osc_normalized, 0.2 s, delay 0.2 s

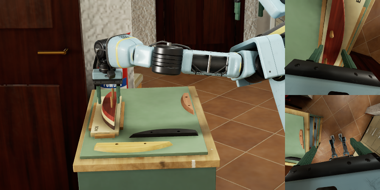R 431 22 333, 0 0 -100, 0 -100 0, 110. L 435 673 79, 2 1 -100, 43 90 2, 60. Base. Camera -1172 1282 737, 85 -40 -35, -44 -90 -3

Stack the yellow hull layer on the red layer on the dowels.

[0.000, 0.000, 0.000, 0.000, 0.000, 0.000, -1.00, -0.130, 0.020, 0.208, -0.003, 0.012, -0.184, -0.09, 0.000, 0.000, 0.000]
